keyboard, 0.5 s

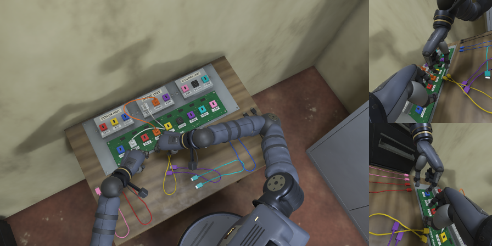R -46 1350 383, -20 98 -3, -97 -20 15, 14, tips 15 26 125, 15 67 125, 6 43 74, -10 40 66, -21 39 60. L -118 1340 341, 21 96 20, -34 27 -90, 14, tips 15 -26 124, 15 -67 126, 7 -44 74, -10 -40 66, -22 -39 60. Base. Camera 1489, 2 94 35, 100 -3 0

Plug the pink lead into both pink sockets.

R> a42 f6 s21 i13 q10 x1 L> a57 f10 s30 i11 e12 j11 x1
